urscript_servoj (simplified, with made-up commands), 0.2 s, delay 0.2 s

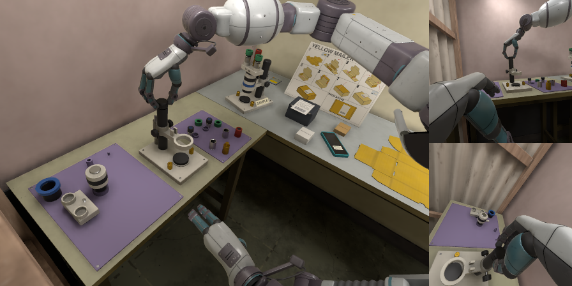R joints 126 56 -99 101 96 -49 -4, 770 -201 214, -1 0 -100, 67 74 -1, 28, tips 22 34 153, 34 82 154, 9 82 154. L joints 1 12 -12 141 29 -42 9, 458 18 30, 32 -60 -73, -89 9 -46, 119, tips 21 14 152, 30 -130 154, 6 -130 154. Torso joints 421. Base. Camera 402 366 636, 22 -72 -65, -91 -39 13
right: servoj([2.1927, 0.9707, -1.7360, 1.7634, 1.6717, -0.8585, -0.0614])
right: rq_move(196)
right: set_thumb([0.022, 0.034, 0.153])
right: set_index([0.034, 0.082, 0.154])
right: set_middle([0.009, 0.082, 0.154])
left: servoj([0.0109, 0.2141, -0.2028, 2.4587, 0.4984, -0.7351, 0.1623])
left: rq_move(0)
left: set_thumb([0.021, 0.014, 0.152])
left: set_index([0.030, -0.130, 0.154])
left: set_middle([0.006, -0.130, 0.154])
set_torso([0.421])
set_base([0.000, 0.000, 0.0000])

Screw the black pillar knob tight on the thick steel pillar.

right: servoj([2.1949, 0.9638, -1.7231, 1.9047, 1.1832, -1.0187, 0.7970])
right: rq_move(227)
right: set_thumb([0.023, 0.050, 0.149])
right: set_index([0.033, 0.075, 0.153])
right: set_middle([0.008, 0.074, 0.152])
left: servoj([0.0122, 0.2121, -0.2016, 2.4619, 0.4973, -0.7385, 0.1620])
left: set_thumb([0.021, 0.013, 0.152])
set_torso([0.420])
set_base([0.000, 0.000, -0.0001])
